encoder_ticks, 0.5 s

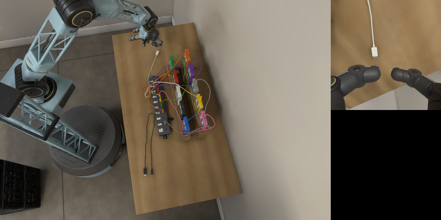R joints 51 39 21 104 -10 35 -117, 634 -361 141, 13 6 -99, -1 100 6, 16, tips 0 -21 158, 30 124 157, 0 19 160, -30 125 157. Torso joints 513. Base. Camera -185 -817 1420, 32 14 -94, 39 -92 0
2626,2489,2286,3232,1934,2452,720,16,0,-21,158,30,124,157,0,19,160,-30,125,157,513,0,0,2048

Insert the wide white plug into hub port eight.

2642,2594,2282,3192,1887,2403,649,16,0,-21,158,30,124,157,0,19,160,-30,125,157,513,0,0,2048
